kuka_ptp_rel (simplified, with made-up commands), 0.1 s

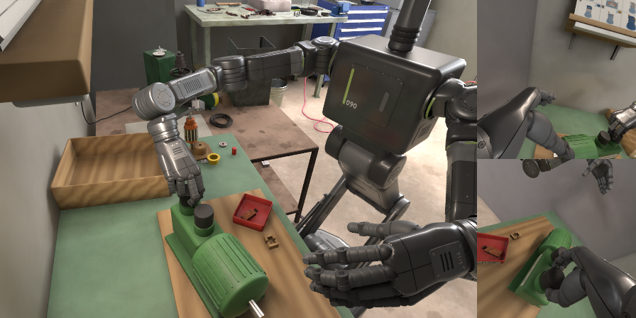R joints 85 17 -74 44 109 -80 -67, 602 -87 182, 0 0 -100, 0 100 0, 38, tips 15 19 125, 24 72 126, 6 72 125, -10 40 66, -21 39 59. L joints 47 29 8 96 65 -84 33, 566 267 349, 20 -79 -58, -97 -11 -20, 96, tips 15 12 123, 21 -106 124, 4 -106 125, -13 -107 122, -28 -104 102. Torso joints 320. Base. Camera 831 371 670, -51 -62 -60, -80 60 6

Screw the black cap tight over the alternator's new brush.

R: GRIP(20.5)
R: SET_thumb({thumb_x 1.1, thumb_y 5.9, thumb_z -3.2})
R: SET_index({index_x -0.9, index_y -3.5, index_z -1.3})
R: SET_middle({middle_x 0.0, middle_y -3.6, middle_z -1.3})
